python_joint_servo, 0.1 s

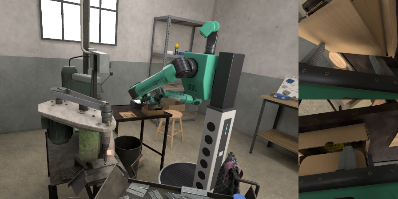R joints 34 4 -68 93 2 -95 75, 541 63 270, 52 -9 -85, 15 99 -2, 0. L joints 52 22 -69 70 87 -62 -7, 639 19 264, -6 -58 -81, 64 60 -48, 104. Torso joints 652. Base. Camera -765 1164 836, 75 -60 -27, -60 -79 9
right.servo_j([0.596, 0.075, -1.190, 1.618, 0.035, -1.652, 1.306])
right.gripper.move(0.000)
left.servo_j([0.907, 0.378, -1.201, 1.219, 1.514, -1.090, -0.119])
left.gripper.move(0.104)
torso.move(0.652)
base.move(0.000, 0.000, 0.000)

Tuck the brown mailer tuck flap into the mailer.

right.servo_j([0.591, 0.071, -1.175, 1.616, 0.063, -1.659, 1.295])
left.servo_j([0.900, 0.371, -1.204, 1.203, 1.509, -1.085, -0.132])
